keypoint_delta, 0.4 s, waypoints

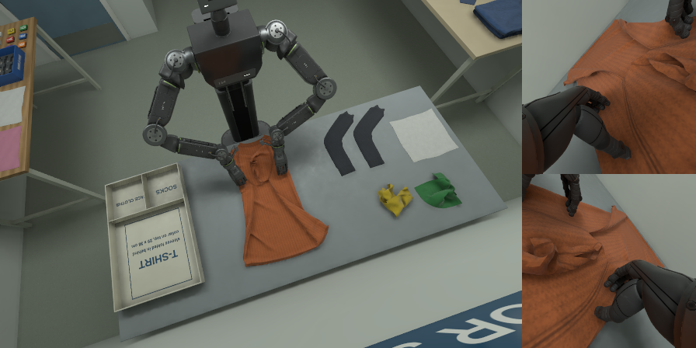R -187 1171 421, 0 100 0, 64 0 -77, 35, tips 12 15 104, 18 63 106, 3 63 105, -11 63 102, -23 65 91. L 11 1171 482, 0 100 0, -17 0 98, 75, tips 13 5 105, 18 -83 105, 3 -83 105, -10 -83 102, -24 -84 88. Base. Camera 1187, -6 93 35, 100 7 0

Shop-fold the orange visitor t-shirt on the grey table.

R500502500496499504502500497t500499500i500500499m500500500r500501500l499500500 L524501503501499497499499506t499500500i500500500m500500500r500500500l500500501 B500500500
